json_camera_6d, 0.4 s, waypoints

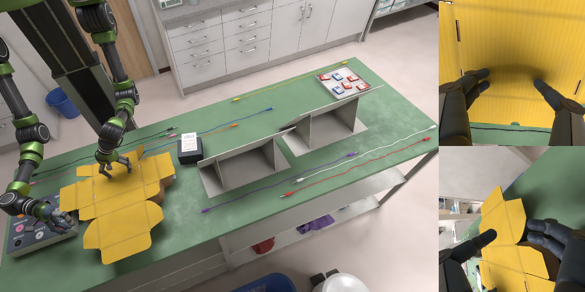R -575 319 988, 74 61 28, -64 51 58, 45, tips 0 -31 129, 12 30 131, -12 30 130. L -464 121 1173, 16 67 72, -93 34 -11, 74, tips 0 46 146, 12 -45 147, -12 -45 146. Base. Camera 1078, -9 -58 -81
{"right": {"position": [-0.575, 0.319, 0.988], "rotation": [-0.210, 0.606, -0.767, -0.637, 0.510, 0.578], "gripper": 0.045, "thumb": [0.000, -0.031, 0.129], "index": [0.012, 0.030, 0.131], "middle": [-0.012, 0.030, 0.130]}, "left": {"position": [-0.464, 0.121, 1.173], "rotation": [0.320, 0.658, -0.682, -0.935, 0.337, -0.113], "gripper": 0.074, "thumb": [0.000, 0.046, 0.146], "index": [0.012, -0.045, 0.147], "middle": [-0.012, -0.045, 0.146]}, "base": [0.000, 0.000, 0.000]}

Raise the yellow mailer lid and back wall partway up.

{"right": {"position": [-0.558, 0.359, 0.985], "rotation": [-0.310, 0.614, -0.726, -0.612, 0.455, 0.647], "gripper": 0.045, "thumb": [0.000, -0.031, 0.129], "index": [0.012, 0.031, 0.131], "middle": [-0.012, 0.031, 0.130]}, "left": {"position": [-0.463, 0.126, 1.182], "rotation": [0.319, 0.667, -0.673, -0.935, 0.338, -0.109], "gripper": 0.074, "thumb": [0.000, 0.046, 0.145], "index": [0.012, -0.044, 0.146], "middle": [-0.012, -0.045, 0.147]}, "base": [0.000, 0.000, 0.000]}
